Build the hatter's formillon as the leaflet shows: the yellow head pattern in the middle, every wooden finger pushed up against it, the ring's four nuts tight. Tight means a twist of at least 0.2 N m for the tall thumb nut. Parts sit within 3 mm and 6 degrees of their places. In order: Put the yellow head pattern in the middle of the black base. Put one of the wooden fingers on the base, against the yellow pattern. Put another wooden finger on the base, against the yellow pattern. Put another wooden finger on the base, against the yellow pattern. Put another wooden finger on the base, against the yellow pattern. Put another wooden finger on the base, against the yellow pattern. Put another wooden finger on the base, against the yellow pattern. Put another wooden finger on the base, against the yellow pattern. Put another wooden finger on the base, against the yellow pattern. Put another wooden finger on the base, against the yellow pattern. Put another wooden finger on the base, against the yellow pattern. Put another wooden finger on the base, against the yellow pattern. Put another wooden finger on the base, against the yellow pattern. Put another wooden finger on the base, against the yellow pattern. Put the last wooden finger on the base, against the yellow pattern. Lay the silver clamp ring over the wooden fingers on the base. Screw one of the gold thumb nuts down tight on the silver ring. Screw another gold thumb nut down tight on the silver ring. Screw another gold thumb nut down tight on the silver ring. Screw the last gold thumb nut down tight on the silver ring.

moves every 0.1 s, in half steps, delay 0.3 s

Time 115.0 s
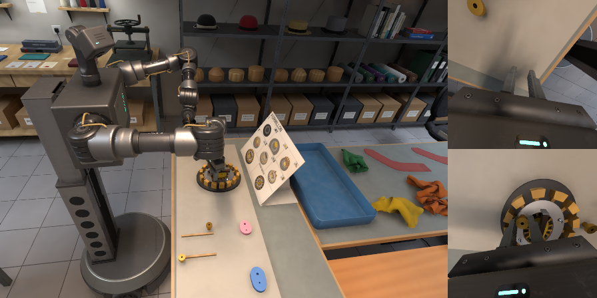C538 R503709463500600500434500575033e497614409 L468706518500600500408500460024e462605570

R500498500500382500500
R498500501500382500500e496474511
R500500500500382500500
R500498500500382500500
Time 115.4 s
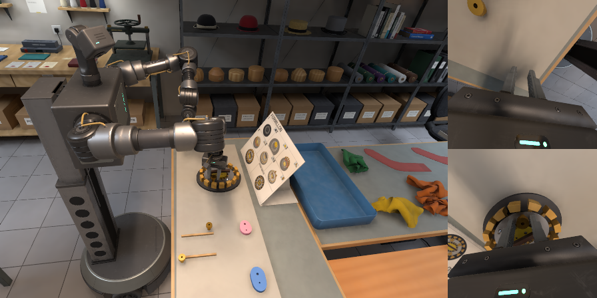C538 R503709463500600500400500497032e497609411 L468706518500600500408500460024e462605570

R500498500500382500500e494474516
R499500498500382500500
R500500500500384500500e498492505
R500500500500382500500
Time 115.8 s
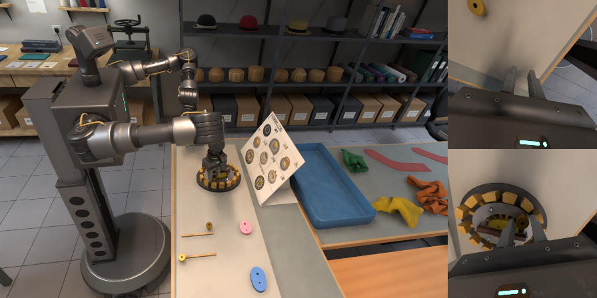C538 R503709463500600500439500421032e496604414 L468706518500600500408500460024e462605570

R500500500500382500500e500500500
R500498500500380500500
R500500500500382500500e501500493
R500500500500382500500e502506495
